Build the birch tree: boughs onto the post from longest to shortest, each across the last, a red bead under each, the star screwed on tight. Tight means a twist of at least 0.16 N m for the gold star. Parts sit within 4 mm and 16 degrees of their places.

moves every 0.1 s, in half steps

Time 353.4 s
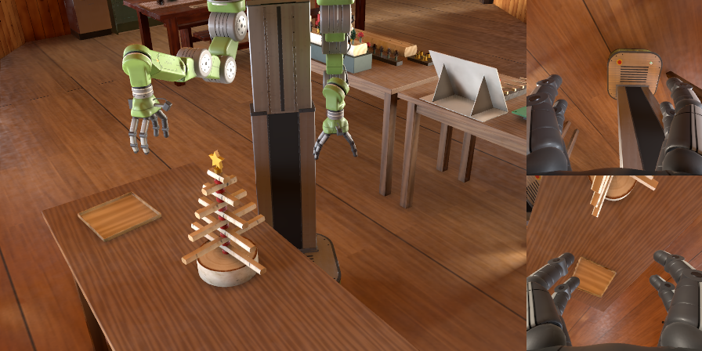C529 R405670629500600500463500407100t518442647i518558647m482558647r482442647e437631696 L558732714500600500400500496126t518574647i518426647m482426647r482574647e566688789

hold
hold
hold
hold
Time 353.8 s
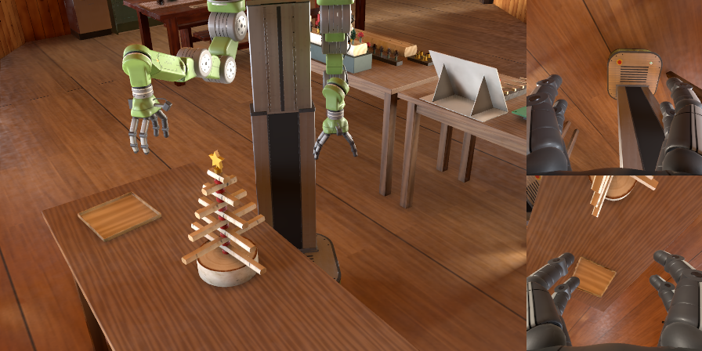C529 R405670629500600500463500407100t518442647i518558647m482558647r482442647e437631696 L558732714500600500400500497126t518574647i518426647m482426647r482574647e566688789

done
